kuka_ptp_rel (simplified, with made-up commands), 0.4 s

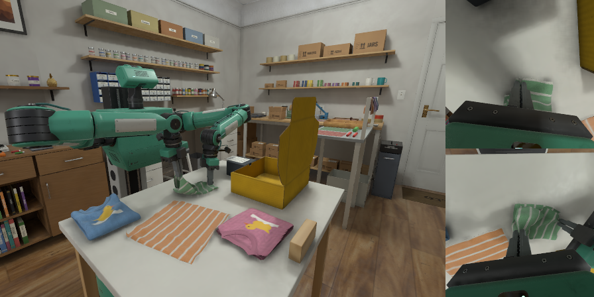R joints 106 36 -97 120 -77 78 -104, 465 -78 96, 1 15 -99, -11 98 14, 2. L joints 101 31 -105 115 96 -76 -39, 490 77 14, -1 -4 -100, 86 -51 2, 2. Torso joints 473. Base. Camera 1094 -590 401, -60 76 -25, 78 62 0

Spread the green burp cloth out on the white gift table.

R: PTP_REL {A1 0.10, A2 -0.62, A3 0.83, A4 0.93, A5 0.16, A6 0.32, A7 -3.10}
R: GRIP(5.4)
L: PTP_REL {A1 0.95, A2 1.79, A3 -0.35, A4 2.84, A5 -0.26, A6 -0.22, A7 5.51}
L: GRIP(0.5)
